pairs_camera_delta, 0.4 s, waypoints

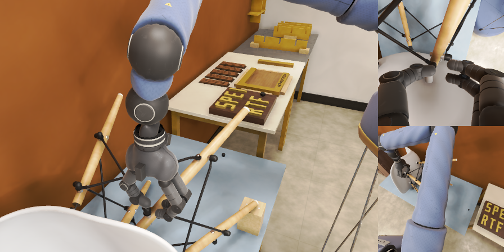R -77 185 667, -1 85 52, 92 21 -34, 20, tips 0 -22 161, 15 21 160, -15 21 160. Base. Camera 889, 0 -86 -51

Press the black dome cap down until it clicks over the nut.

position x=-3 y=-32 z=-11 rotation rx=-0.6 ry=+0.2 rz=-0.4 grip=+19 thumb thumb_x=+0 thumb_y=-16 thumb_z=+5 index index_x=+0 index_y=+3 index_z=+0 middle middle_x=+0 middle_y=+3 middle_z=+0 | base forward=+0 left=+0 turn_left=+0.0
